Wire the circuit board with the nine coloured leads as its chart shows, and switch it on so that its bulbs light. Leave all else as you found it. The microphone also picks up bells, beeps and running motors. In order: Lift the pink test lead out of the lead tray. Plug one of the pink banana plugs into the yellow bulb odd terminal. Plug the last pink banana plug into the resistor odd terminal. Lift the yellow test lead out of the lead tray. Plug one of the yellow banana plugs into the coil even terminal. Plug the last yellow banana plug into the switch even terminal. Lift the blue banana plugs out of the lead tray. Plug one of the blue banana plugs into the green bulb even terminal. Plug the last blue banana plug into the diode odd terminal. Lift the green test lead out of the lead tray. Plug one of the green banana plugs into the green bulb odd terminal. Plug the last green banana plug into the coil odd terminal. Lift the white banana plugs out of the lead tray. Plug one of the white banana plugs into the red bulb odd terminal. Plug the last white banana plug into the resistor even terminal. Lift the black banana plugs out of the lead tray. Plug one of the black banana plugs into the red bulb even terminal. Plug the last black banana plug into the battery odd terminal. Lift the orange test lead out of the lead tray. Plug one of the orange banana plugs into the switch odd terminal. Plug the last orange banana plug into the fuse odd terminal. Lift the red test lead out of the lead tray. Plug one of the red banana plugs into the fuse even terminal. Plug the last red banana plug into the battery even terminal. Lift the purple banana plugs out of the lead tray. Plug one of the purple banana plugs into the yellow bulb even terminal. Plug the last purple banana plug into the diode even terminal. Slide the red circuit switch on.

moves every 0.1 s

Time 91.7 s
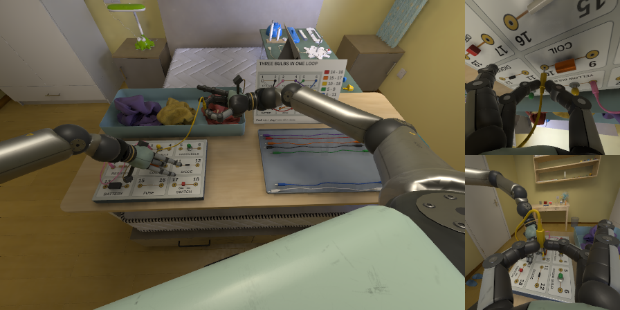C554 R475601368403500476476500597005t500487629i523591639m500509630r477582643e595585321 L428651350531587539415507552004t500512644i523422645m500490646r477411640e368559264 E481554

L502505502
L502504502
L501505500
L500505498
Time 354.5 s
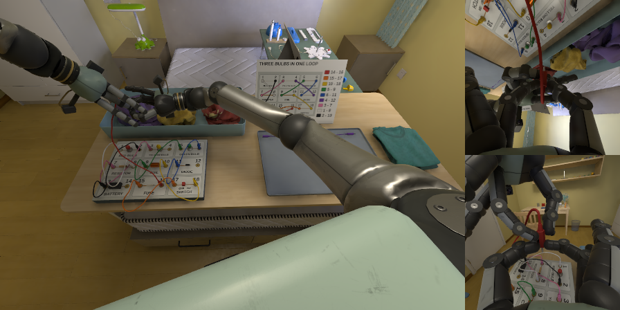C554 R415600367403500476476500597005t500487629i523583643m500509630r477582643e543590331 L416593366536587535430500571008t500516645i523397629m500490647r477397629e373529267 E481554

Rt500502499 Lt500479491i500506505m500525486r500505504
Rt500501500m500499499 Lt500478489i500506505m500529483r500507505
Rt500499500m500501500 Lt500485493i500506505m500521489r500506505
Lt500490496i500506505m500516493r500506505
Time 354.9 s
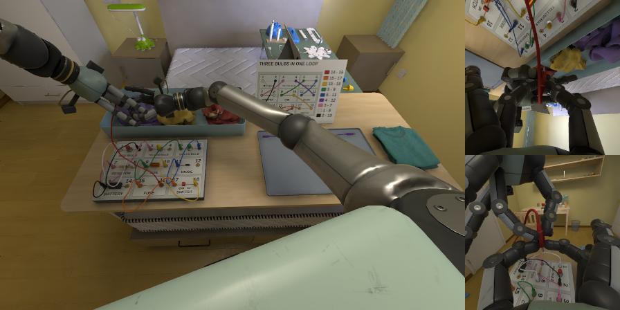C554 R415600367403500476476500597006t500487629i523583643m500510631r477582643e543590331 L416593366536587535430500571004t500512644i523403634m500490647r477404634e373529267 E481554

Rt500499500m500501500 Li500506505m500516492r500507505
Rt500498500m500501500 Li500507505
Rt500496500m500503500 Lr500506504
Rt500493500i500507496m500506500r500507496 L501499500r500507504
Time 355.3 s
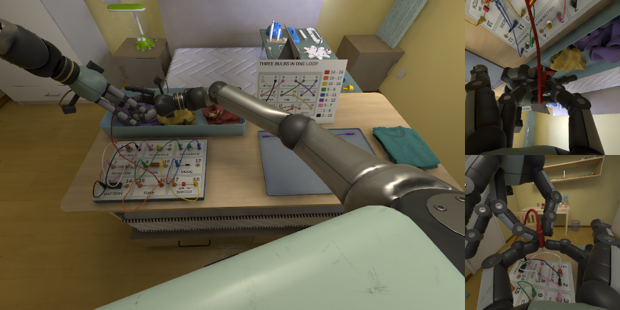C554 R415600367403500476476500597009t500485629i523583643m500511631r477582643e543589331 L416593366536587535430500571005t500512645i523410640m500490647r477411639e373529267 E481554

Ri500513492r500511493
Rt500497500i500513491r500512492 Li500502501r500505503
Rt500501500i500512491r500510493 Lr500504502
Ri500508493r500507495 Li500502501r500504502
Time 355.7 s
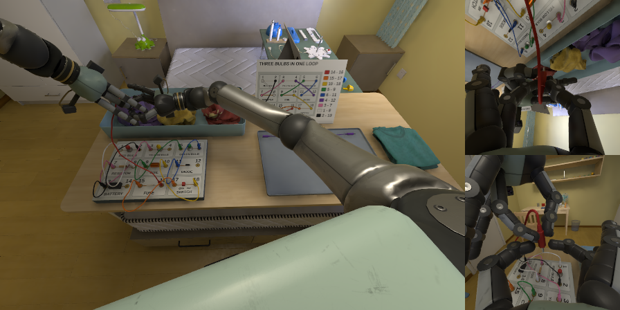C554 R415600367403500476476500597019t500480629i523596634m500516631r477594635e543589331 L416593366536587535430500571005t500512645i523413641m500490647r477417643e373529267 E481554

R502499499i500506495r500505497 Li500503502r500502501
R507500500r500504497 Li500503502r500502501
R514500502501500500500r500504497
R524501504502500500500i500501499 Li500501500
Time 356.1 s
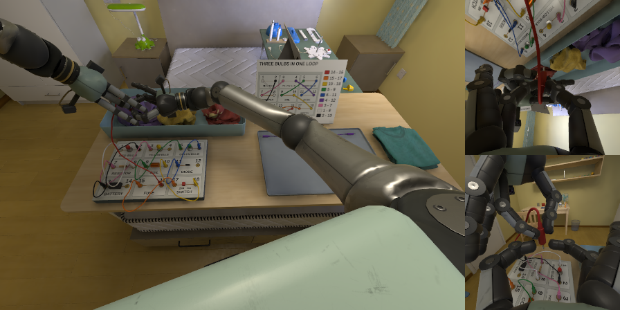C554 R417601368403500476476500597017t500481629i523602630m500517631r477600631e546590331 L416593366536587535430500571005t500512645i523416643m500490647r477420644e373529267 E481554

R533502506505499499500
R537502506513499497500r500501499
R539499506522498495500 L501500498i500503501r500501500
R542498506529496493500 L499503493500499500500
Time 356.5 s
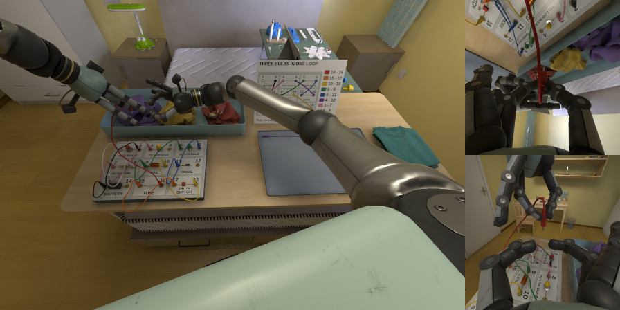C554 R430602370403506476475487596017t500482629i523602629m500517631r477602629e558586332 L416593366536587535430500571005t500512645i523416642m500490647r477420645e373529267 E481554

R543498506534495492500 L495509486500498500500i500504502r500501500
R543498506536493492500 L488519475500496500500i500504502r500501500e484509480
R544498505535490491500 L482527465500494500500
R543498505535488490500 L480530461500493499500
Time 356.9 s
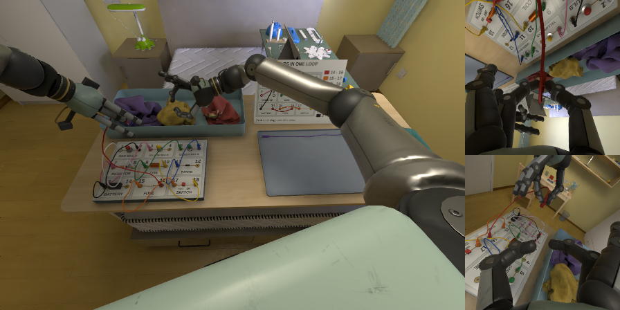C554 R450602374408533477461443572017t500482629i523602629m500517631r477602629e573572335 L411601357533587537426500567005t500512645i523421645m500490647r477422645e366534257 E481554

R543499505534486490500 L480531460499493499500
R543499506533484490500e515456500 L480531461499494499500
R544500507532483490500 L481531461500494500500
R543502508530481490500 L481533460500493500500
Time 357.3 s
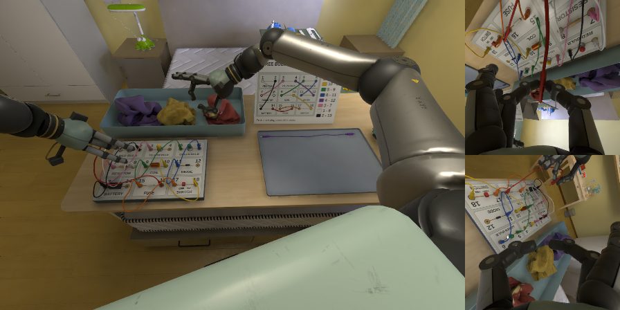C554 R467602377418554479442425533017t500482629i523602629m500517631r477602629e582554335 L403613343531587539420502561005t500512645i523422645m500490647r477422645e358542240 E481554

R542507509529479489500 L481535461500493499500
R539511511527478489500 L485536470500495499500
R538516513525477489500 L490537480499497500500
R537519515524476489500 L496537491e500509501
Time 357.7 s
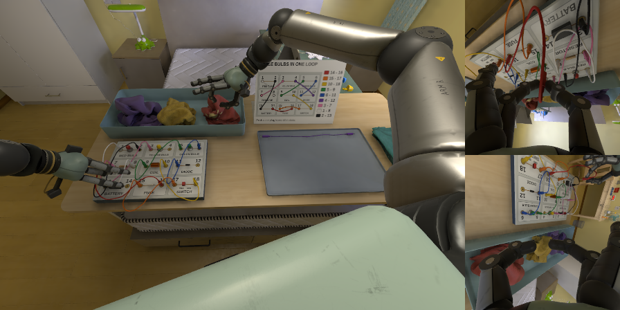C554 R488608382436575484429435475017t500482629i523602629m500517631r477602629e583542335 L395631328528586541415502553005t500512645i523422645m500490647r477422645e355549228 E481554

R539520516523474489500 L499537497500499500500e501510506
R540520515522473488500 L500534499e501509509
R540520514521471487500 L500529498t500489495m500518491
R540520514519470486500 L501518499m500517492
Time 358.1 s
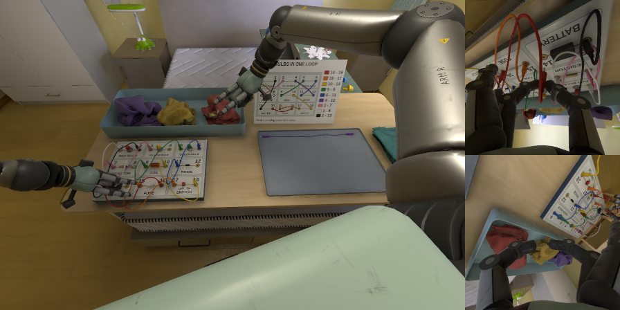C554 R505617389457589489440462430017t500482629i523602629m500517631r477602629e579534334 L395646327528586541415503553005t500512645i523422645m500490646r477422645e355553230 E481554

R540521514517470486500 L501510498t500490496
R540521515515469486500e481497504 L500503499
R539522514512469486500e482508506
R535527511509473487500e486517507 L501499500
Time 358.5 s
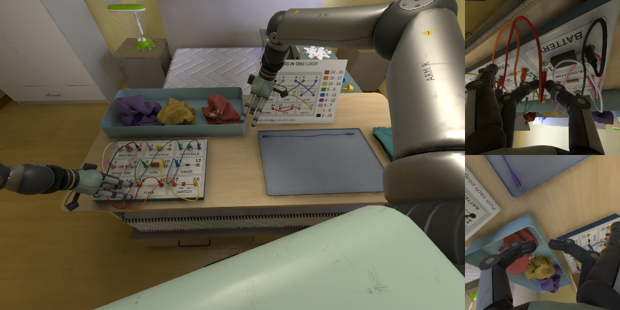C554 R523626396480598495474490404017t500482629i523602629m500517631r477602629e573532336 L395648327528586542415503552005t500513645i523422645m500490646r477422645e355554231 E481554

R529531508507477489500e491520506
R523537504505483491500e493525506
R518541500503488494500e494527505
R516542499502490495500
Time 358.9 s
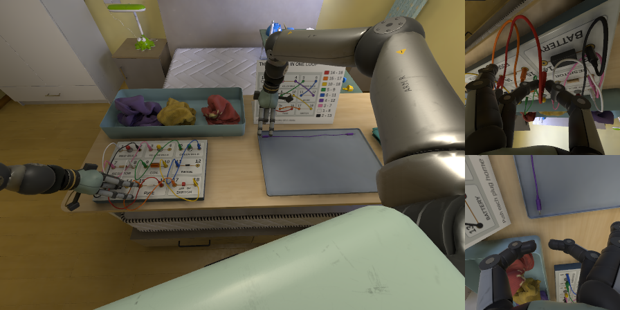C554 R534642398494600498501498400017t500482629i523602629m500517631r477602629e571542338 L395649327528586542415503552005t500513645i523422645m500490646r477422645e355554231 E481554

R515541499502491495500
R511532499502493496500e495523503
R508520498502496498500e499519501 Le499500502
R505509498501498499500
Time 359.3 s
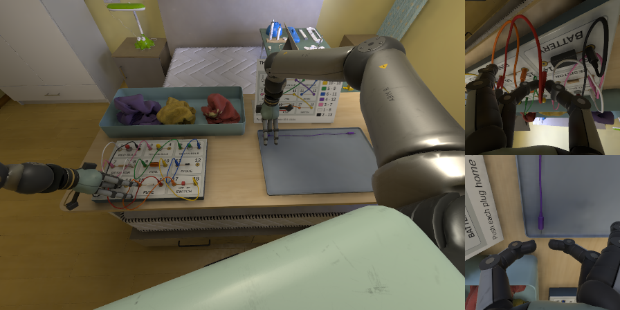C554 R539656398500600500511500401017t500482629i523602629m500517631r477602629e571549338 L395648327528586541415503552005t500513645i523422645m500490646r477422645e355554230 E481554

R502501499
hold
R500499499
hold
hold
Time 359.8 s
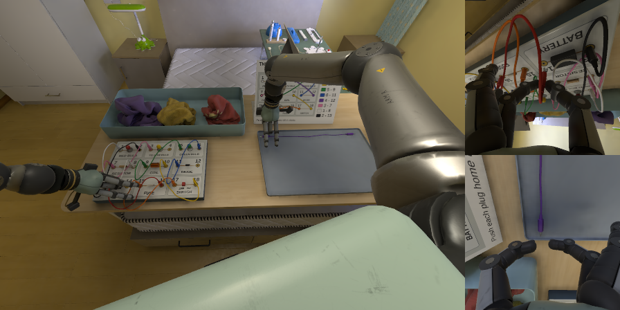C554 R539657398500600500512500401017t500482629i523602629m500517631r477602629e571551339 L395649327528586542415503552005t500513645i523422645m500490646r477422645e355554231 E481554

L501502499501500501500
L501506499
L502507500501500501500
L502506502
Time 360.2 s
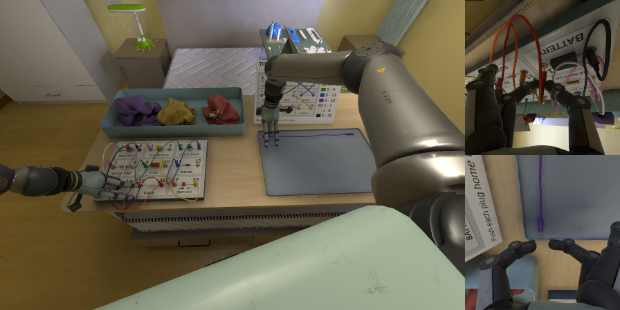C554 R539657398500600500512500401017t500482629i523602629m500517631r477602629e571551339 L395651328527586543415501552005t500513645i523422645m500490646r477422645e355555231 E481554

L503505502
L503504502
L501504501
L500505499
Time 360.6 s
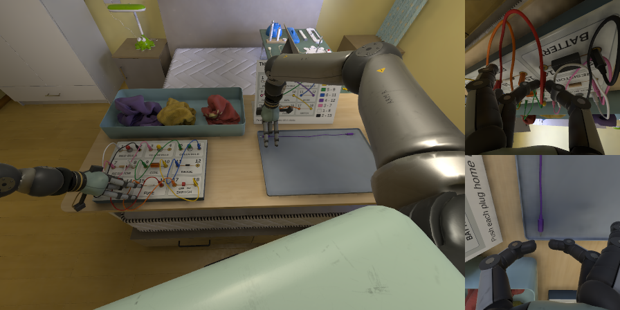C554 R539657398500600500512500401017t500482629i523602629m500517631r477602629e570551339 L396653329527586543415501553005t500513645i523422645m500490646r477422645e355556233 E481554

L499504498
Lt500487494m500520490
Lt500485493m500523488
Lt500482491m500526485
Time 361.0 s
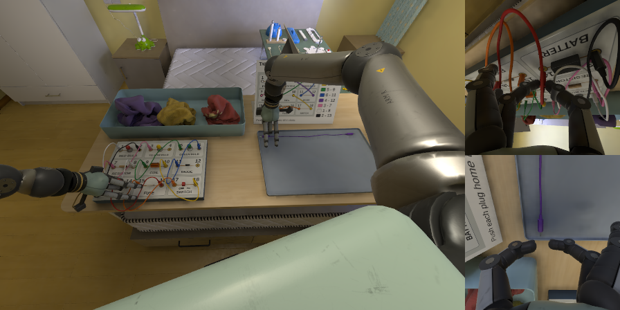C554 R539657398500600500512500401017t500482629i523602629m500517631r477602629e570551339 L395654329527586543415501553005t500512645i523422645m500490646r477422645e355557233 E481554

L500502498t500479489m500531481
L500504498t500477488m500534479
L500506497
L500509497
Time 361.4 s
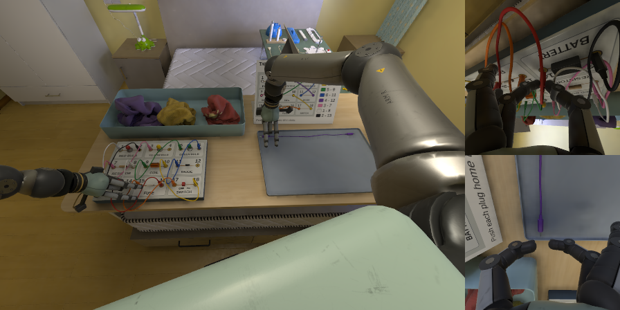C554 R539657398500600500512500401017t500482629i523602629m500517631r477602629e570551339 L395655328527586543415501552004t500512644i523422645m500490646r477422645e355557233 E481554

L499510497
L499511497
L499512496
L499511497
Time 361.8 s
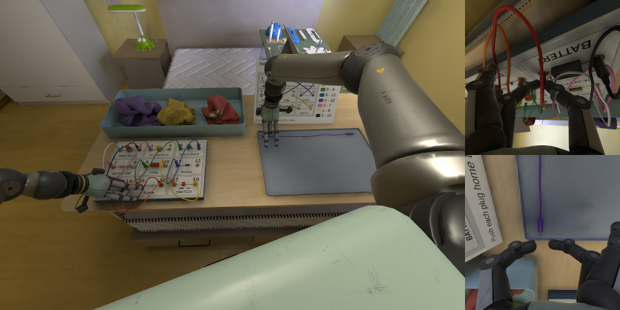C554 R539657399500600500512500401017t500482629i523602629m500517631r477602629e570551339 L395657329528586544415501553004t500512644i523422645m500490646r477422645e355558234 E481554

hold
hold
hold
R500505500 L499507497t500481490i500498499m500530482r500498499
R499512500 L499504497t500494496i500488494m500514492r500489495
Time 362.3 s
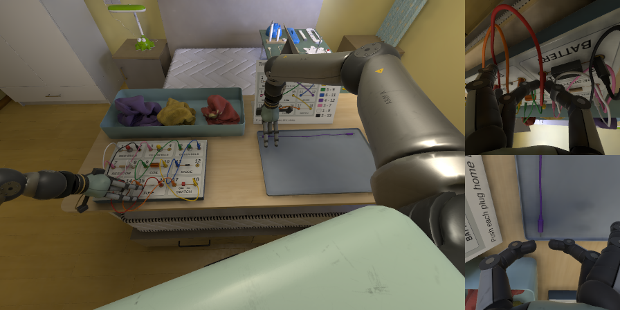C554 R539658399500600500512500401017t500482629i523602629m500517631r477602629e569552339 L395657329528586544415501553004t500512644i523422645m500490646r477422645e355558234 E481554

R499519499500501500500 L500500497t500508500i500482489m500494499r500482490
R500522499 L500493498t500514501i500484490m500486501r500482489
R500520499 L500482498t500514501i500488491m500485501r500485489
R500514498 L500470497i500491492m500489502
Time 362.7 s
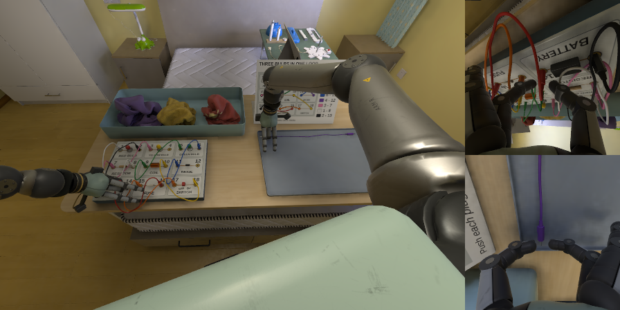C554 R539667398500600500511500401017t500482629i523602629m500517631r477602629e567557339 L396653328527586543415501552024t500522644i523404634m500480646r477402633e355557232 E482554

R501508498 L499462495t500504501m500496501
R502505498 L498460493t500501500r500498498
R501502499 L498467494m500501500e498487491
L498476496i500499500
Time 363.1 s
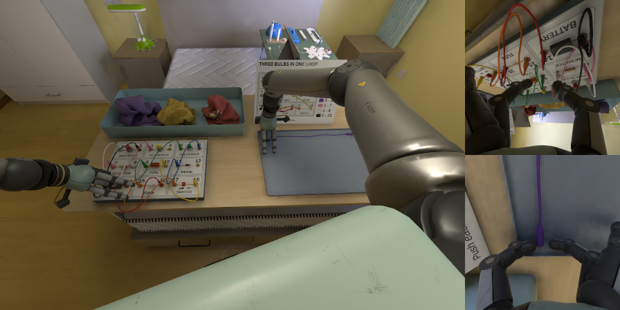C554 R539670398500600500511500401017t500482629i523602629m500517631r477602629e566559339 L394640326527586543415500552033t500526645i523398629m500475647r477398630e354551226 E481554

R500500497 L499487498i500500501r500498498
R501500494 Li500500501
R501501492
R501501493
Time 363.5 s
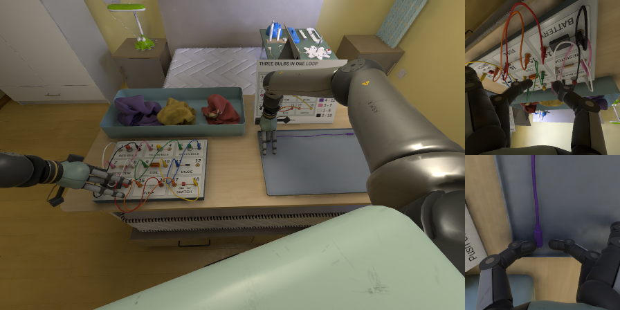C554 R539670397500600500511500401017t500482629i523602629m500517631r477602629e569559339 L394635326527586543415501552032t500526645i523398629m500476647r477399631e354550225 E481554

R501501495 Li500499499
L501499499
hold
hold
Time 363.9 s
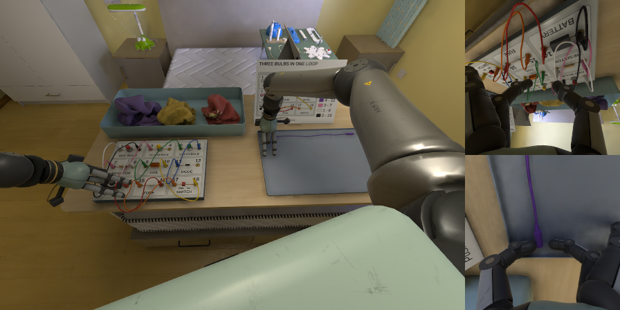C554 R539671396500600500511500401017t500482629i523602629m500517631r477602629e569559339 L394635326527586543415501552032t500526645i523399631m500476647r477399631e354550225 E481554

R500500501500499500500t500503500m500496500 L499493497t500497500m500504500r500498498
R499500503t500505500m500495500 L498487495500501500500t500498500m500504499
R499500502500499500500m500495500 L501480498500504500500t500490497i500501500m500516495r500500499
Rt500504500m500495500 L506475506500507501500t500498500i500499498m500502500r500498498
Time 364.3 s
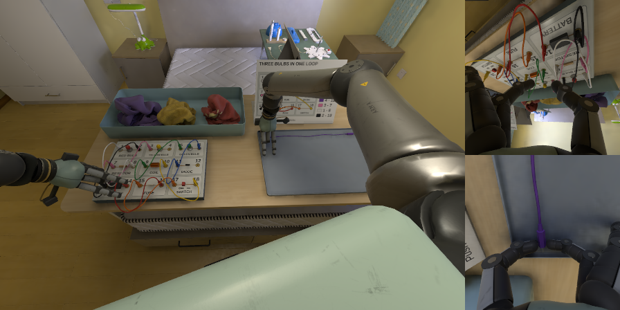C554 R539671397500600500512500401011t500484629i523602629m500513631r477602629e568559339 L393631325528586542416501554027t500524645i523399631m500479646r477400632e354549224 E481554

Rt500504500m500495500 L516476523499513501500t500497499i500498498m500504499
Rm500495500 L526482537499518501500t500491498i500499499m500512496r500499499
Rt500500499i500499501m500497498r500499501 L531492544500519501500t500501501i500496496m500496501r500496496e516487562
Rt500501497i500497503m500495496r500496504 L530501544500519500500e520490561
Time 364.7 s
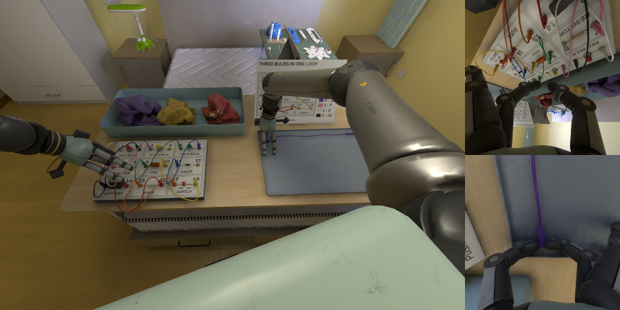C554 R539671397500600500513500401006t500487630i523602629m500510631r477602629e567559339 L403623338536587534431500573009t500517643i523402634m500490643r477402634e358544242 E481554

Ri500494505r500494505 L527507540500518500500i500496496m500490503r500494494e522499557
Rt500504498i500494505m500494497r500494505 L525511535501516500500r500494494e524504551
Rt500504499i500494505m500495498r500494505 L519511526501512500500r500496496
Ri500494505r500494505 L512508516501507500500r500496496
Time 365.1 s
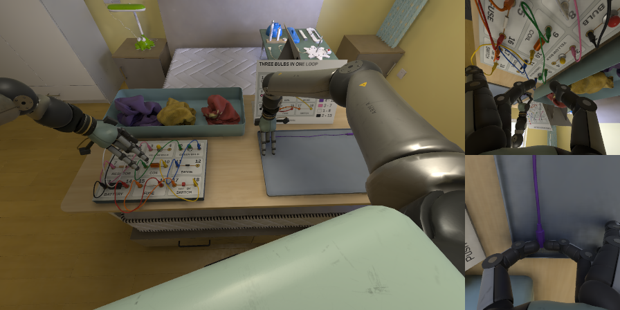C554 R539671397500600500513500401005t500486628i523598633m500509630r477597634e567559338 L413627352543587525449500586022t500521645i523403634m500481646r477401632e367544262 E481554

L506502508501503500500
Ri500493505 L502500501i500496496r500496496
hold
hold
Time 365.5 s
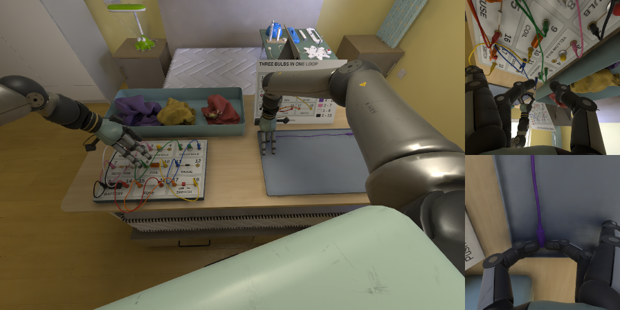C554 R539671397500600499513499401005t500487629i523594636m500509630r477594636e567559339 L415628355544587524453500588023t500521645i523403634m500481646r477402633e369544266 E481554

Ri500493504
Li500496497r500496496
hold
L499499499
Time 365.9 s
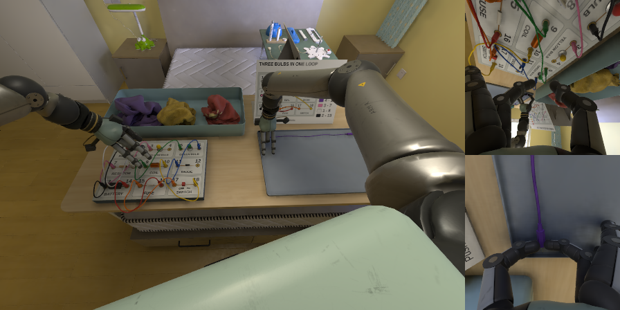C554 R539671397500600499513499401005t500487629i523593636m500509630r477594636e567559339 L415628355544587524453500588023t500521645i523401633m500481646r477402633e369544265 E481554

Li500496496r500494494
hold
Li500496497
Li500498498r500496496
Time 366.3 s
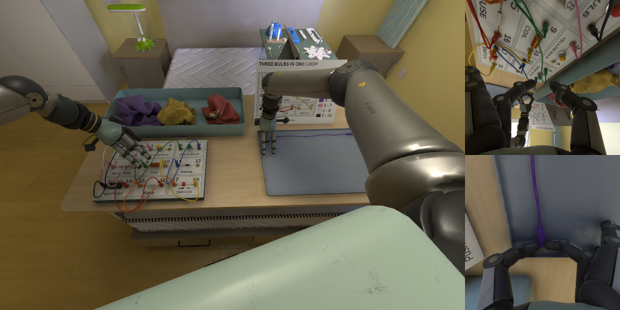C554 R539671397500600499513499401005t500487629i523593636m500509630r477594636e567559339 L414628355544587524453500588023t500521645i523399631m500481646r477401632e369544265 E481554

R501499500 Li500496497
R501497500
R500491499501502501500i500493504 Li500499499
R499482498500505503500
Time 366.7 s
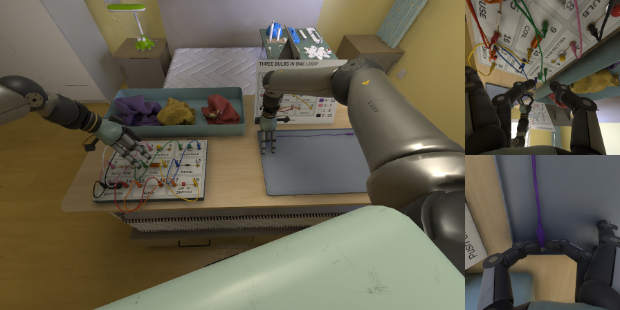C554 R539668396499600499510499401005t500487629i523588640m500509630r477592638e568558338 L414628355544587524453500588023t500521645i523399630m500481646r477402633e369544265 E481554

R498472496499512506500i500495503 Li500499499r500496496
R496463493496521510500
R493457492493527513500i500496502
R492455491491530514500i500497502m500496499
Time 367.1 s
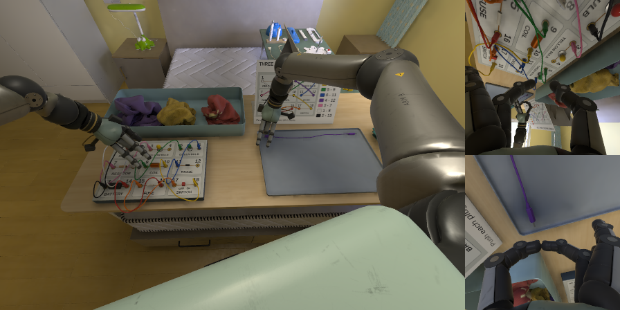C554 R536653394483598495478492403000t500489628i523583642m500505628r477592638e579553336 L414628355544587524452500588023t500521645i523399631m500481646r477402633e369544265 E481554

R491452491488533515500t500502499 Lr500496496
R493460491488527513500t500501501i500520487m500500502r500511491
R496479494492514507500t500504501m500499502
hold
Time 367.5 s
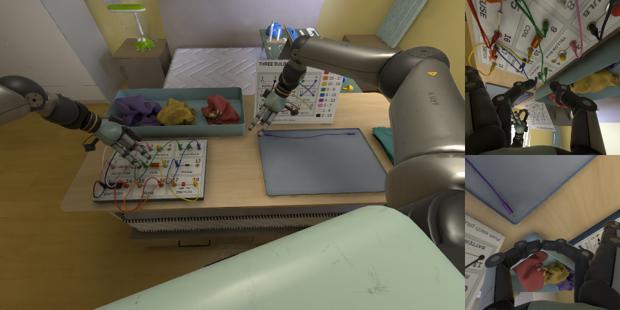C554 R533640392467594491452475416000t500490629i523599632m500505631r477600632e588551333 L414628355544587524453500588023t500521645i523399631m500481646r477402633e368544265 E481554

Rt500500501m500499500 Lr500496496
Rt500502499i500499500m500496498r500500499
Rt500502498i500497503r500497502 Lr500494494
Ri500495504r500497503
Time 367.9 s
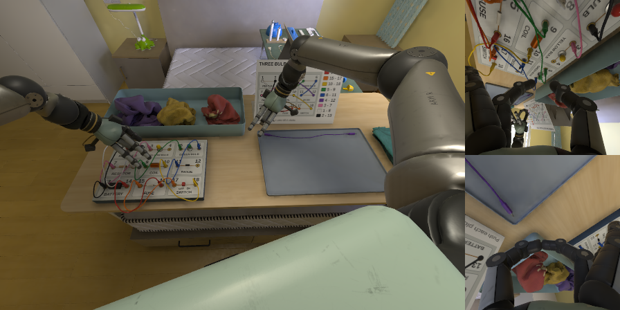C554 R533640392467594490452475416000t500491629i523600631m500505631r477599633e588551333 L414628355544587524453500588023t500521645i523399631m500481646r477402633e369544265 E482554

R502502500502497498500t500500499i500497502m500499499
R504507503503492496500t500496499i500501499m500505499r500503498 Lr500496496
R507515508506483492500t500492501i500505496m500511500r500506494
R512524512508475488500t500491501i500505496m500511500r500504496
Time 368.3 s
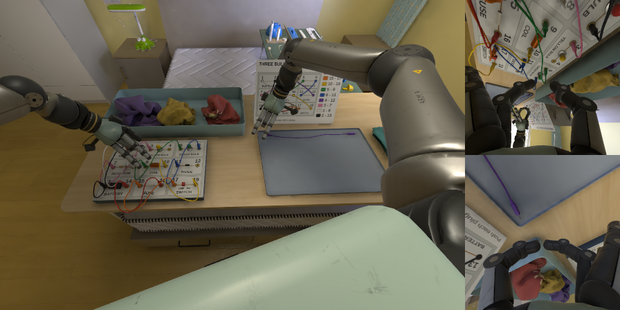C554 R535645394477597491467484407007t500486629i523601630m500511630r477599632e583550335 L414628355544587524452500588023t500521645i523399631m500481646r477401633e369544265 E481554

R514527513508472487500t500494500r500504496
R513526513507472487500
R511521510506477488500 Lr500496496
R509515506504483491500t500499500
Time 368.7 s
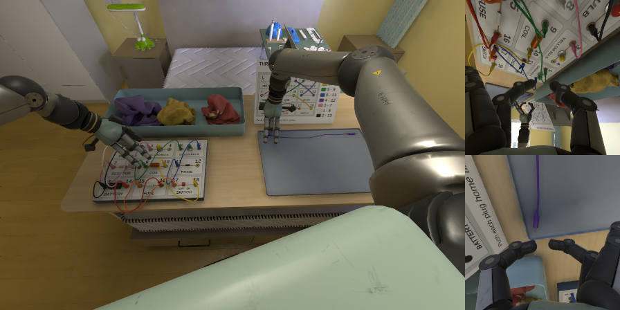C554 R541655400497600495502495400017t500482629i523602629m500517630r477602629e569552338 L414628355544587524452500588023t500521645i523399631m500481646r477402633e369544265 E481554

R505508503502491495500
R502503500
Lr500496496
hold
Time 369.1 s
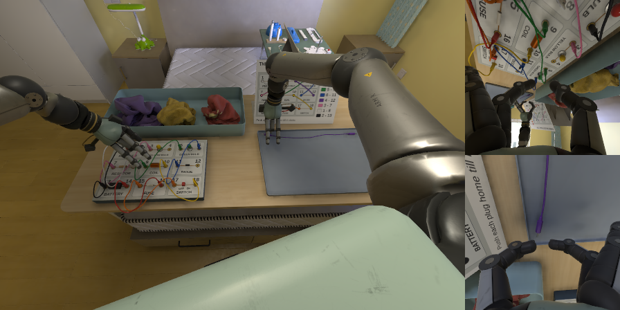C554 R542657401500600496507496400018t500482629i523602629m500517630r477602629e566554339 L414628355544587524452500588023t500521645i523399631m500481646r477402633e369544265 E481554

hold
hold
Lr500496496
R500499498 Lr500494494
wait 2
R500504498 Lr500496496
R501510499
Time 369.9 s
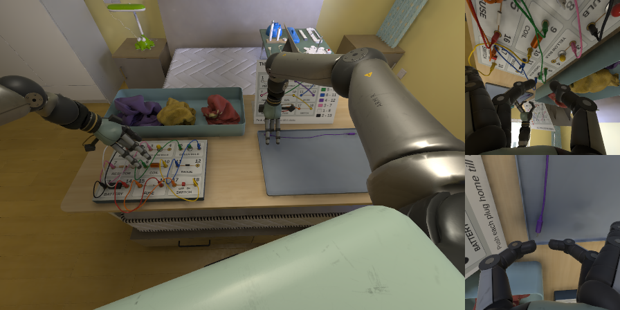C554 R542657401500600496507496400018t500482629i523602629m500517630r477602629e566554339 L414628355544587524453500588023t500521645i523399631m500481646r477401632e369544265 E481554

R501517499 L501499498
R501521500
R500519499
R501515498 Lr500496496
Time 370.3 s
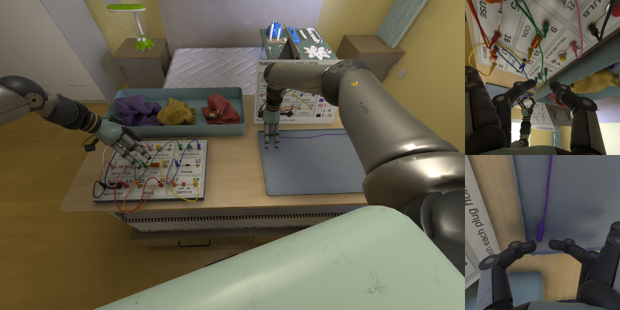C554 R543665401500600495507495400018t500482629i523602629m500517630r477602629e562560339 L415628355544587524452500588023t500521645i523399631m500481646r477402633e369544265 E481554

R501509498
R501505498
hold
Lr500496496
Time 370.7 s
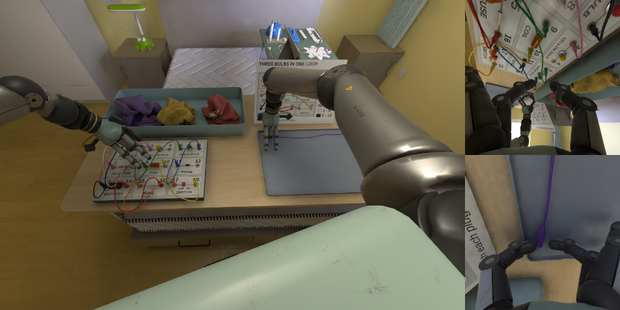C554 R543669401500600496507496400018t500482629i523602629m500517630r477602629e561562339 L415628355544587524452500588023t500521645i523399631m500481646r477402633e369544265 E481554

R500500495
R499500491
R499499489
R498499489 Lr500496496
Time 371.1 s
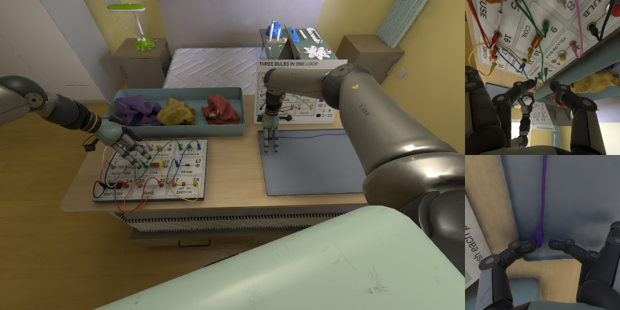C554 R542669399500600496507496400018t500482629i523602629m500517630r477602629e564561339 L415628355544587524453500588023t500521645i523399631m500481646r477402633e369544265 E481554

R498501489
R498502490
R499502493 L500500499
Lr500496496
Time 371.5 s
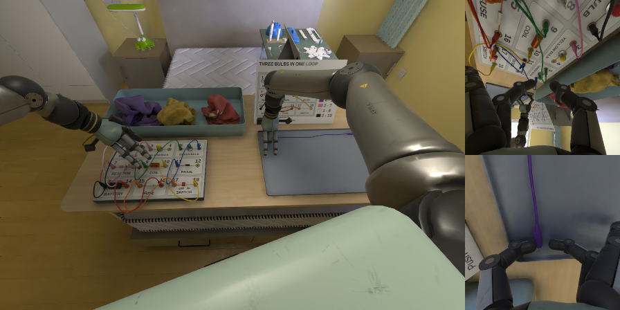C554 R541670395500600496507496400018t500482629i523602629m500517630r477602629e568561338 L415628355544587524453500588023t500521645i523399631m500481646r477402633e369544265 E481554

R500499498
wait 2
Lr500496496
hold
L501499498
hold
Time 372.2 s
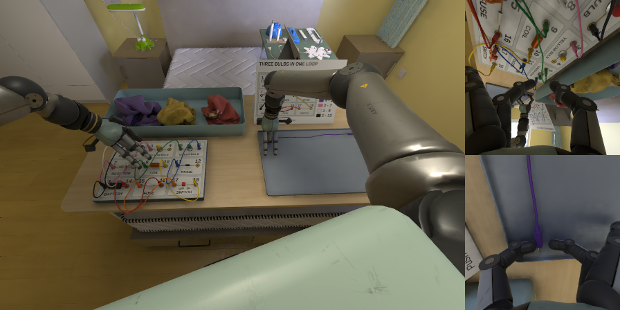C554 R541671395500600496507496400018t500482629i523602629m500517630r477602629e568561338 L415628355544587524452500588023t500521645i523399631m500481646r477403634e369544265 E481554

Lr500496497
hold
hold
R500500501t500504500m500497500 Lr500496496
